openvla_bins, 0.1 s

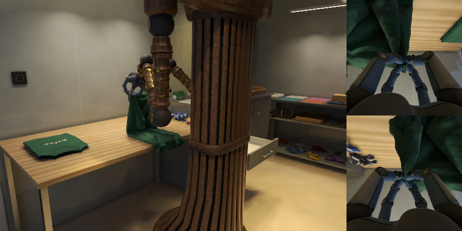R -150 -155 1803, -46 65 60, -88 -41 -23, 5, tips 0 -14 174, 12 2 170, 2 10 172, -10 -3 172. L -293 -146 1655, -46 65 61, -10 64 -76, 9, tips 0 15 174, 13 1 172, 1 -13 172, -13 1 172. Base. Camera 1319, 0 -98 -22

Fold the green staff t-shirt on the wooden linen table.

130 126 125 129 128 130 0 128 128 128 128 128 128 128 128 128 128 128 128 130 126 125 130 128 130 0 128 128 128 128 128 128 128 128 128 128 128 128 128 128 128
